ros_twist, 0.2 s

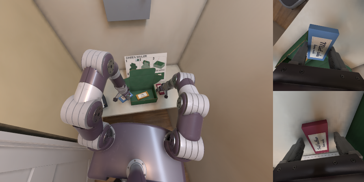R 581 -194 868, 38 11 -92, -28 96 0, 82. L 399 133 996, 17 -6 -98, 63 77 7, 55. Base. Camera 13 6 1696, 54 5 -84, 10 -100 0

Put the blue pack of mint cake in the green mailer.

right_twist: {linear: {x: 0.000, y: 0.000, z: 0.000}, angular: {x: 0.00, y: 0.00, z: 0.00}}
right_gripper: {position: 0.082}
left_twist: {linear: {x: 0.010, y: -0.242, z: -0.029}, angular: {x: -0.14, y: -0.15, z: -1.12}}
left_gripper: {position: 0.044}
cmd_vel: {linear: {x: 0.000, y: 0.000}, angular: {z: 0.00}}
